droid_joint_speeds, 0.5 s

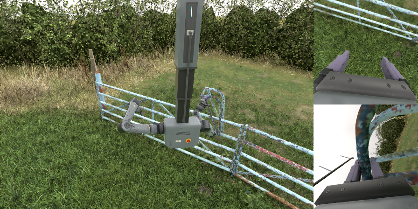R joints 32 31 -24 114 71 -31 -127, 579 -448 1182, 65 -65 39, 9 -44 -89, 31. L joints 54 127 -14 131 -69 44 -80, 305 418 1154, 48 -20 -86, -49 -87 -7, 94. Torso joints 286. Base. Camera -1380 328 2174, 88 -6 -48, -8 -100 -1

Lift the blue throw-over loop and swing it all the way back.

[0.14, -0.29, -0.37, -0.52, -0.03, 0.30, -0.14, 1.00, 0.01, 0.00, -0.01, 0.01, 0.00, 0.00, 0.00, 0.00, 0.002, 0.000, 0.000, 0.000]
